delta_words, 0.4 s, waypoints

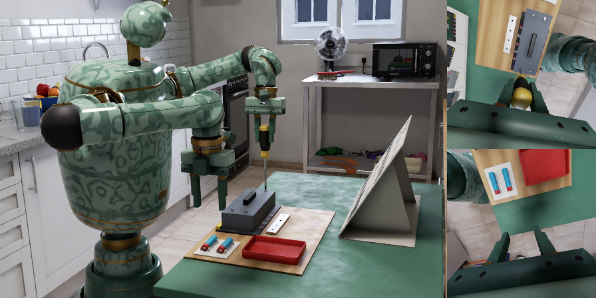R -43 391 1094, 1 100 1, 92 0 -38, 50. L 112 339 1500, -4 100 -8, -93 -1 36, 30. Base. Camera 568, -1 24 97, 100 3 0

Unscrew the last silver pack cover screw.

R right 0 L right 4 away 1 ccw 54 tipleft 1 close 11 B500500500
